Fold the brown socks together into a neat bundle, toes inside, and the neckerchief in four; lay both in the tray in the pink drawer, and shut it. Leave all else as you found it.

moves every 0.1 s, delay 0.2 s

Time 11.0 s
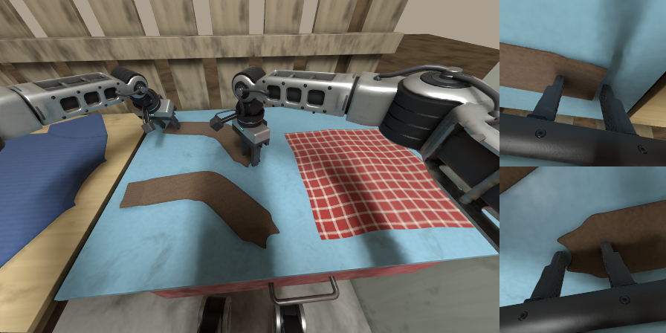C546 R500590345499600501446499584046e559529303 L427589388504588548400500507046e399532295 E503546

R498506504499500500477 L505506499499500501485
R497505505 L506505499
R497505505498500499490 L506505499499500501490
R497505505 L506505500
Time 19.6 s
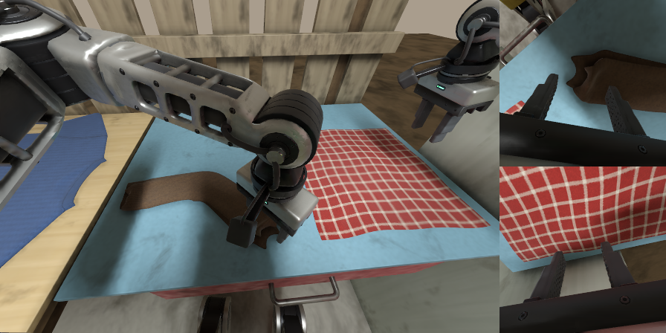C546 R604560334524597501494500600047e617518267 L507579287498600502429497570062e441514308 E503546

L496519505
L498516503
L499513501500500500485
L498507503
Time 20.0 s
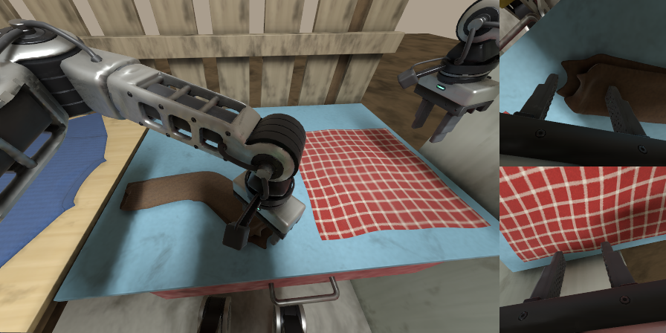C546 R604560334524597501494500600047e617518267 L505588289498600502429497571062e439519308 E503546

L495504504499500500480
L493504506
L493504505499500500490
L493504506499500500490
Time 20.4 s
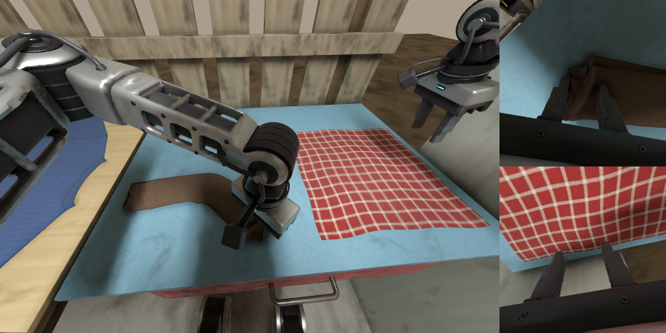C546 R604560334524597501494500600047e617518267 L504590291498600503429496570030e437521309 E503546

L493505506499500500490
L492505506500499500490
L493505505500499500495
L495505504499500500495
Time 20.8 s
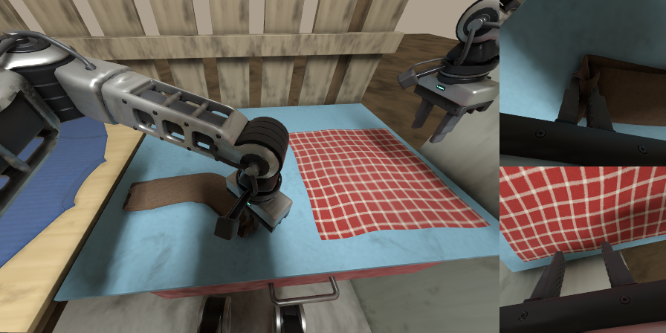C546 R604560334524597501494500600047e617518267 L502590293498600502429497571010e434521308 E503546

L496503503
L495495504
L493485506
L491476509500500500490
